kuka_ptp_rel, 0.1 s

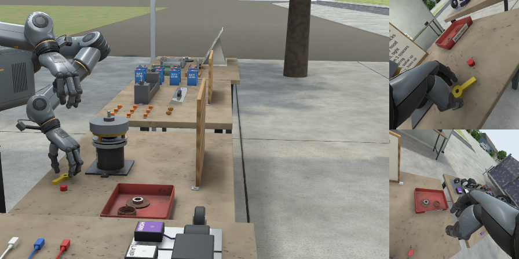R joints 127 84 -116 117 81 -67 79, 604 -265 292, 1 1 -100, 93 -37 1, 33, tips 17 22 123, 26 71 124, 6 71 124, -13 40 67. L joints 101 19 -106 107 53 -71 123, 479 -146 28, 0 0 -100, -100 0 0, 44, tips 17 -17 124, 26 -77 125, 6 -77 125, -13 -40 66. Torso joints 543. Base. Camera 1489 -1343 591, -40 87 -27, 91 42 1

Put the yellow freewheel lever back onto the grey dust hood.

R: PTP_REL {A1 0.03, A2 0.00, A3 0.03, A4 -0.04, A5 0.06, A6 -0.03, A7 -0.05}
R: GRIP(32.9)
L: PTP_REL {A1 0.33, A2 -0.30, A3 -0.59, A4 -0.21, A5 0.08, A6 0.55, A7 0.41}
L: GRIP(44.1)
